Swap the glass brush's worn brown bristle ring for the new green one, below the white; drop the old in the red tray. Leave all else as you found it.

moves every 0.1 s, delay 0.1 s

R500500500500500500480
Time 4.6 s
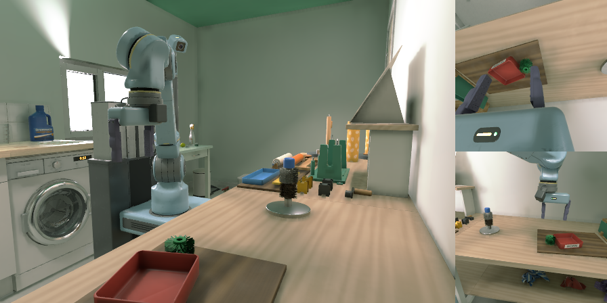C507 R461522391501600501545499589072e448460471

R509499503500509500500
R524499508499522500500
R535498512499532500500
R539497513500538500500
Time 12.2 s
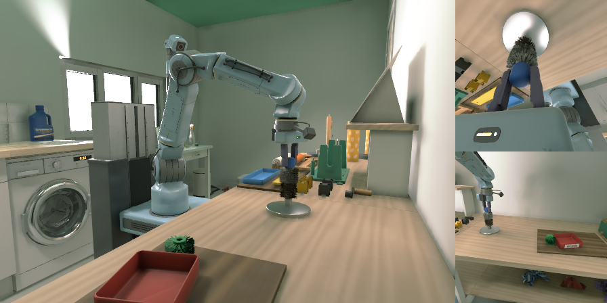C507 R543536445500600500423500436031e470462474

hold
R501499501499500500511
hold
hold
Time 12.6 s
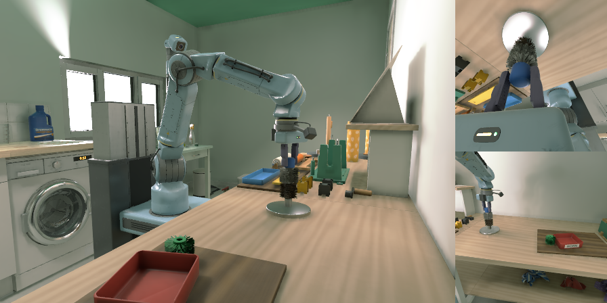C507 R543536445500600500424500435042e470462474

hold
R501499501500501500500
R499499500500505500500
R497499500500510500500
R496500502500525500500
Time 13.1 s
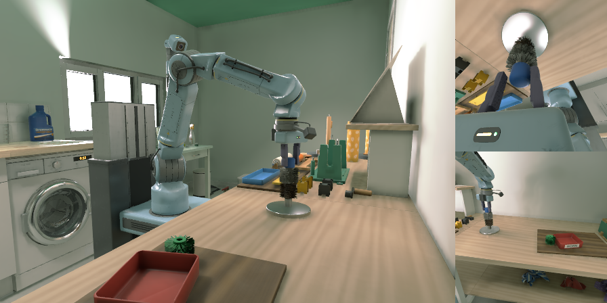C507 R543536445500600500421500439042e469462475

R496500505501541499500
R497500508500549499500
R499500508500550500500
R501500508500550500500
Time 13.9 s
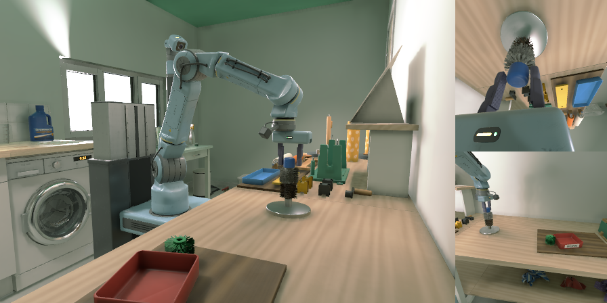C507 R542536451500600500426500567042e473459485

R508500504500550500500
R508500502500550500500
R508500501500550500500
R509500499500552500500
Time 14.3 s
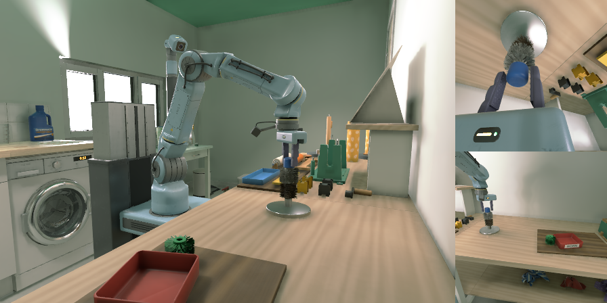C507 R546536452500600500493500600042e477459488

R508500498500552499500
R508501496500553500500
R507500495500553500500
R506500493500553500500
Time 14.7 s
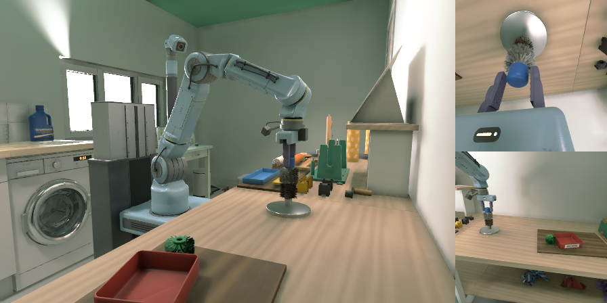C507 R550536451500600500567500574042e482460490

R504500492500554499500
R502500491500554499500e507503500
R501500491500556500500
R499500490500555500500
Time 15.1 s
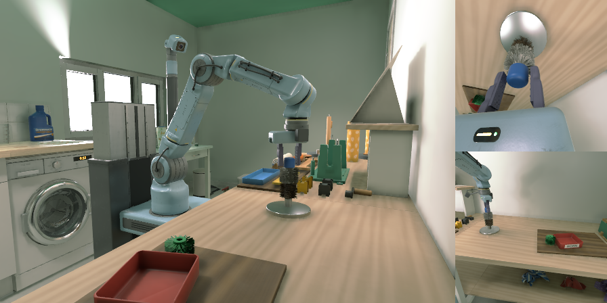C507 R551536447500600500600500500042e486462491

R497501491500554500500
R494500492500556499500
R494500494500555499500
R492500495500555500500
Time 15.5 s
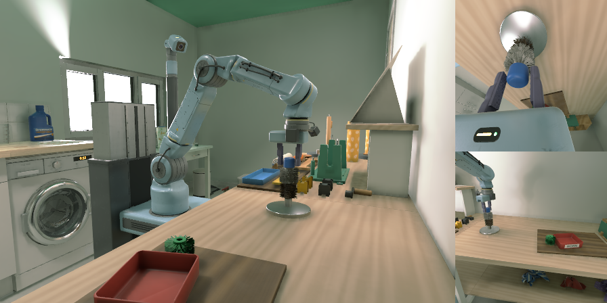C507 R550536444500600500567500426042e488462493

R491500497501555500500
R491500499500554499500
R491500500500554500500
R491500502500553500500
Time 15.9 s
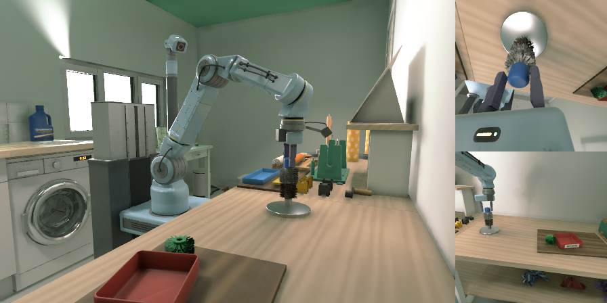C507 R546536443500600500490500400042e489462497

R491501504500553500500
R493500505500550500500
R496500505500541500500
R498500505500530500460
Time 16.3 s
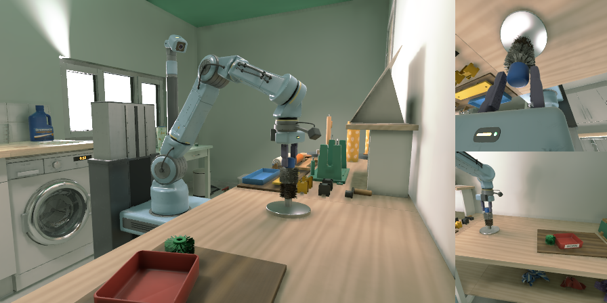C507 R543536444500600500423500436042e490461503

R500500504500517500460
R502501502500506500460e505502505
R502500501
hold
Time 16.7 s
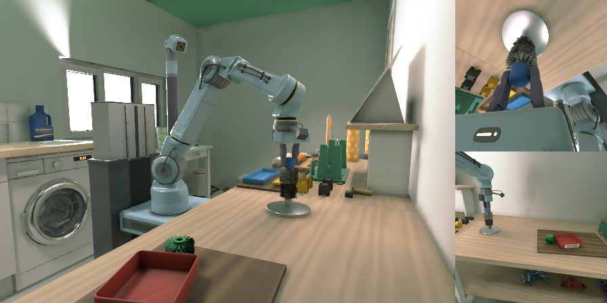C507 R543536446500600500411500454031e492462505

hold
hold
hold
R502500497499477500500
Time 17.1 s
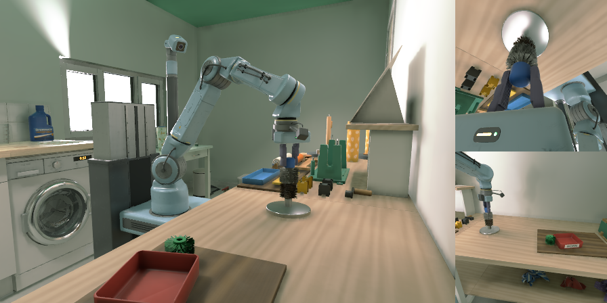C507 R543536446500600500411500454030e492462505

R504500495499454500500
R506500495500447500500
R507500496500445500500
R508500498500446500500
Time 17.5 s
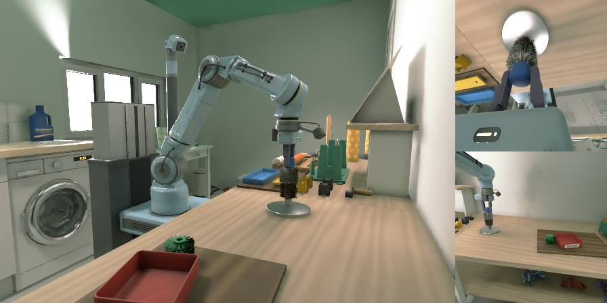C507 R545536444500600500468500405030e490462500

R508500499499447500500
R508500501499447500500
R508500503499446500500
R507500504499446500500
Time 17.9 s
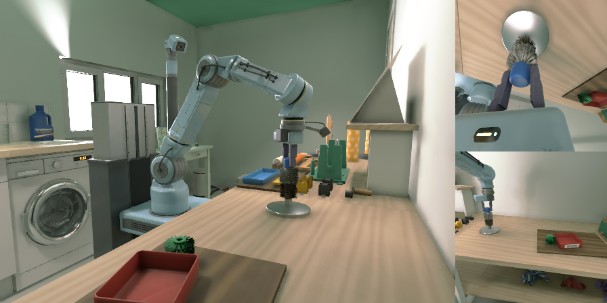C507 R548536444500600500547500412030e489462495

R506500505500446500500
R505500507500446500500
R504500508500446500500
R502500508500446500500
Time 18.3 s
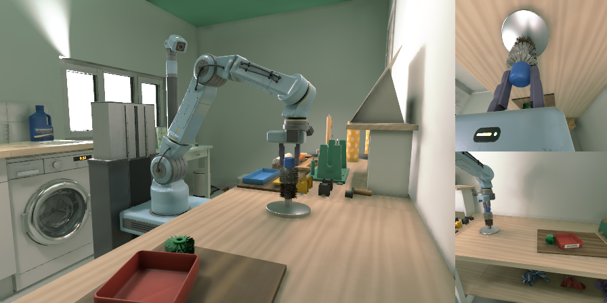C507 R550536446500600500597500474030e487462493

R500500508500446500500
R499500508500446500500
R497500508500445500500
R496500507500446500500
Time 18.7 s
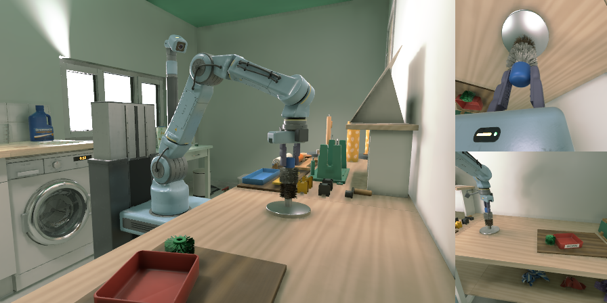C507 R549536449500600500584500554030e483461491

R495500506499447500500
R494500504499449500500
R493500503500449501500
R493500501499449501500
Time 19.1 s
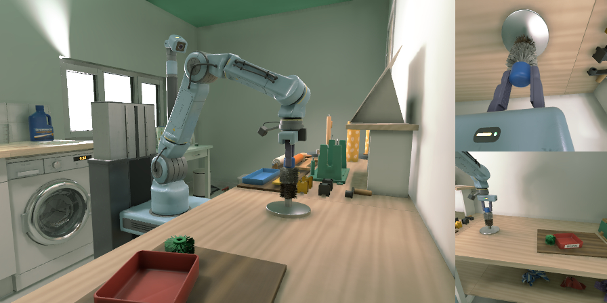C507 R547536451500600501521499598030e479459489

R493500500499448501500
R493500499499448501500e489499492
R494500497499449500500
R494500496500450500500
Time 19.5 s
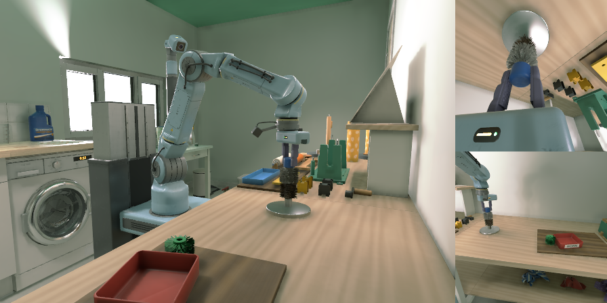C507 R544536450500600500445500584030e475459486

R495500495500451500500
R497500494500451500500
R498500493499451500500
R499500493499449500500
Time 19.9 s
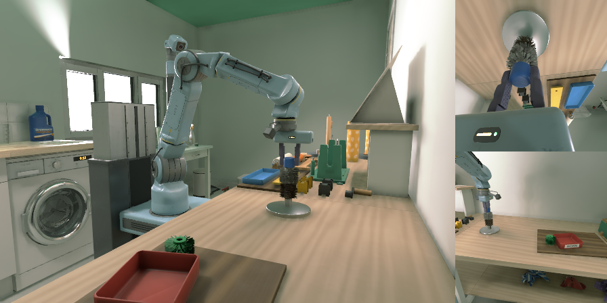C507 R542536448500600500403500524030e472460482

R500500493500449501500
R502500493500452501500
R503500494500455501500
R503500495500462500500e497506485
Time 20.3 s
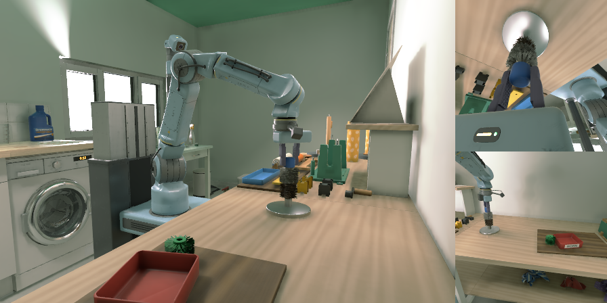C507 R543536445500600500413500451030e471461477

R502500497499479500500e497504489
hold
hold
R501500499500500500511
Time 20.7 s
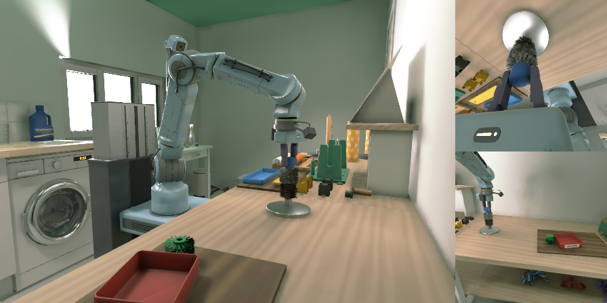C507 R543536445500600500423501436030e470462474

hold
R501500500
hold
hold
R499500500500504500500
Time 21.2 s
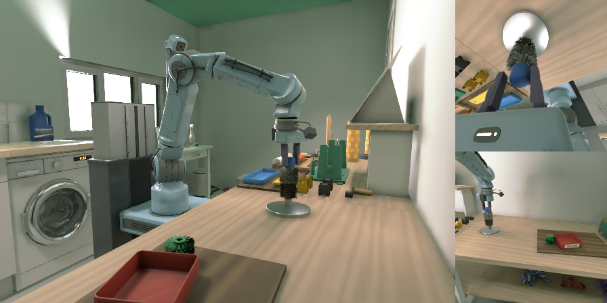C507 R543536444500600500423500436042e470462474

R497499500500509500500
R495499502500523500500
R495500505500539500500
R497500508500548500500
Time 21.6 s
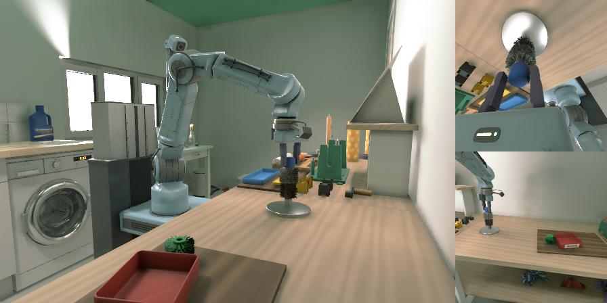C507 R542536445500600500409500458042e470461477

R499500508500550500500
R501500508500550500500
R502500509500550500500
R504500508500551500500
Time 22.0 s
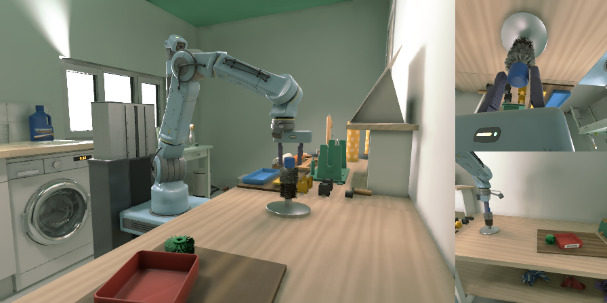C507 R541536449500600500405500532042e472459483

R505500507500550499500
R506500506500550499500
R507500504500551500500
R509500502500550500500
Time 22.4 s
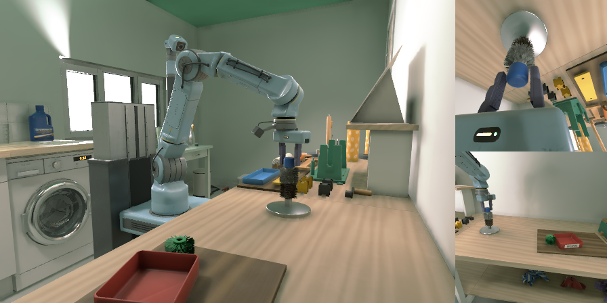C507 R544536452500600500455500589042e475459487

R509500501500550500500
R509500500500552500500
R508500498500551500500
R507500496500551500500
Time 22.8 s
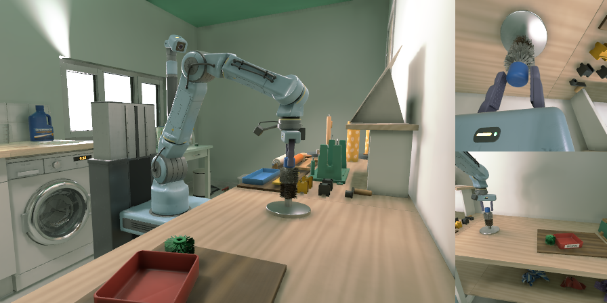C507 R548536452500600500531500595042e479460489

R507500495500553500500
R506501493500554500500
R505500492500555499500
R503500491500555499500
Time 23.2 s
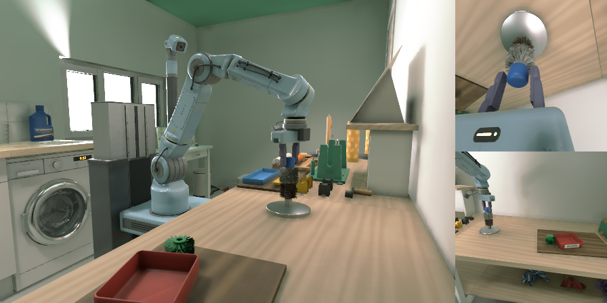C507 R551536449500600500590500544042e484461491

R501500491500555500500
R499500490500555500500
R497500491500554500500e504501501
R495500492500555500500e503501502
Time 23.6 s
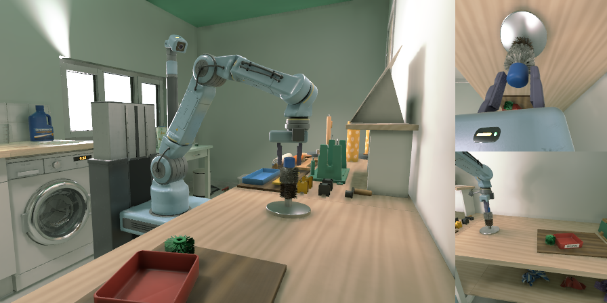C507 R551536445500600500592500462042e487462492

R493501493500556499500
R492500496500554499500
R491500496500555500500
R491500498500554500500
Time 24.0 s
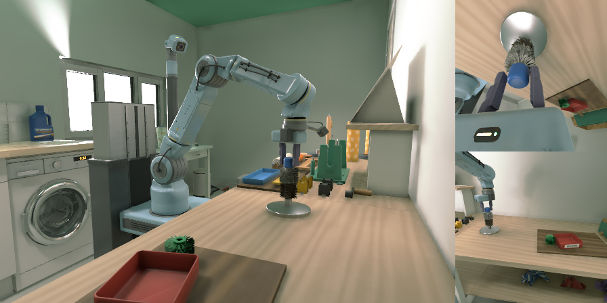C507 R548536443500600500532500405042e489462495

R491500501500554500500
R491500502500555499500
R492501504500554499500
R493500505500550500500
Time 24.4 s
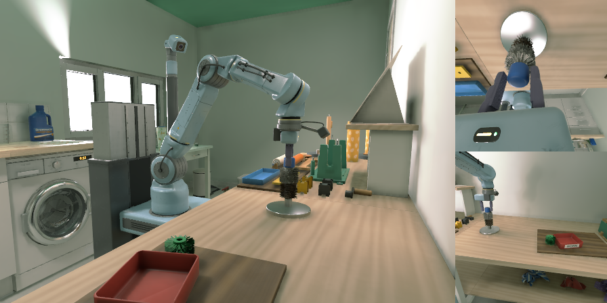C507 R544536443500600500460500408042e489462499

R495500506500541500500
R498500505500531500460
R500500503500517500460e506502508
R502501502500505500460
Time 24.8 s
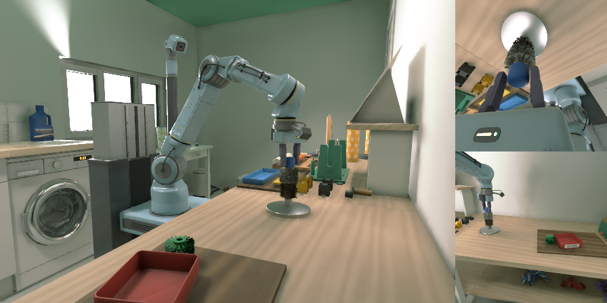C507 R542536445500600500412500452039e491461505

R502500501500500500466
hold
R500500500
hold
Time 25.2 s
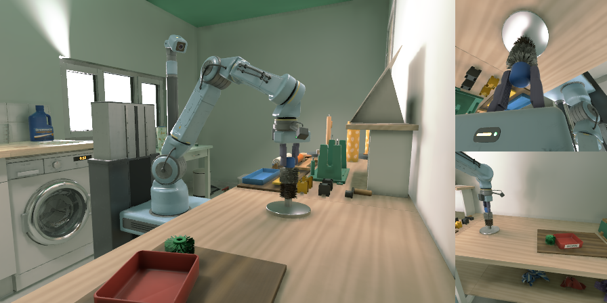C507 R543536446500600500411500454030e492462505

hold
hold
R502500498500477500500
R504500495500454500500
R506500495500446500500
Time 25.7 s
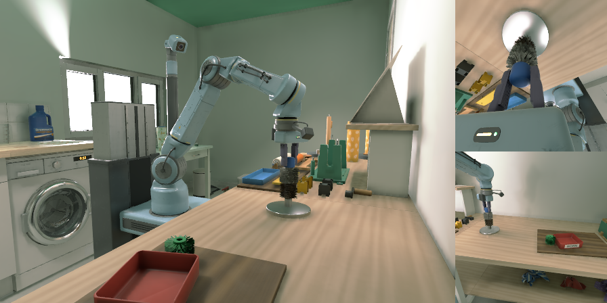C507 R544536444500600500432500426030e491462502

R507500496500446500500
R507500498500446500500
R508500499500446500500
R508500501499446500500
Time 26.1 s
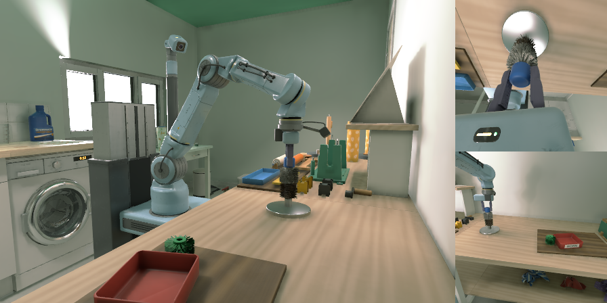C507 R546536443500600500508500400030e489462497

R507500503499446500500
R507500504499447500500
R506500505499446500500
R505500506499446500500
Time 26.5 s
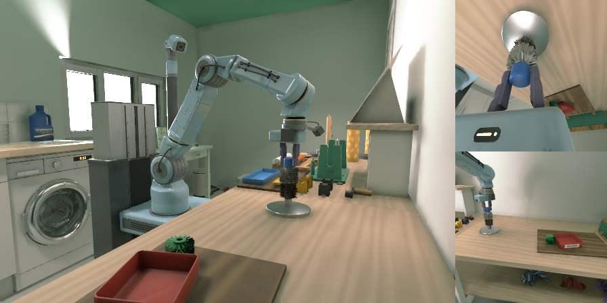C507 R549536445500600500578500438030e488462494

R503500507500446500500
R502500508500446500500
R500500508500447500500
R499500507500447500500
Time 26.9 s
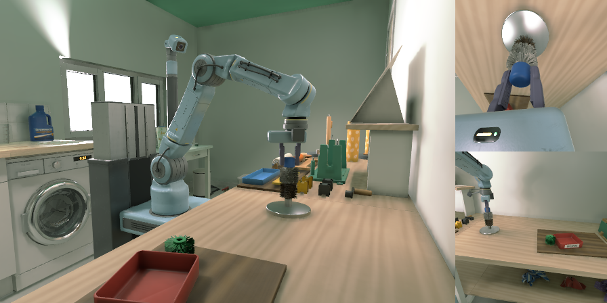C507 R550536448500600500599500516030e485461492

R497500507500446500500
R496500506500446500500
R495500505500447500500
R494500504500448500500
